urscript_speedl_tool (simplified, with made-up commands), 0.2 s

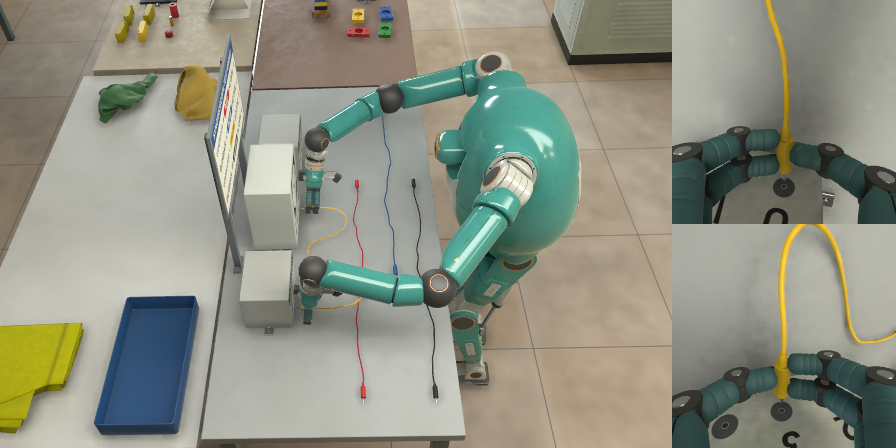R -133 1496 1429, -13 94 -31, 8 -30 -95, 6, tips 0 -13 129, 12 11 129, -12 9 131. L -133 1496 1059, -13 97 21, -5 21 -98, 6, tips 0 13 129, 12 -11 130, -12 -10 131. Base. Camera 2385, -3 74 67, 100 4 0

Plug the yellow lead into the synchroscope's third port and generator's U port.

right: speedl(in_tool([-0.035, -0.003, 0.002, 0.00, 0.00, 0.00]), a=5)
right: rq_move(255)
right: set_thumb([0.000, 0.000, 0.000])
right: set_index([0.000, 0.000, 0.000])
right: set_middle([0.000, 0.000, 0.000])
left: speedl(in_tool([-0.034, 0.002, 0.005, 0.00, 0.00, 0.00]), a=5)
left: rq_move(255)
left: set_thumb([0.000, 0.000, 0.000])
left: set_index([0.000, 0.000, 0.000])
left: set_middle([0.000, 0.000, 0.000])
set_base([0.000, 0.000, 0.00])
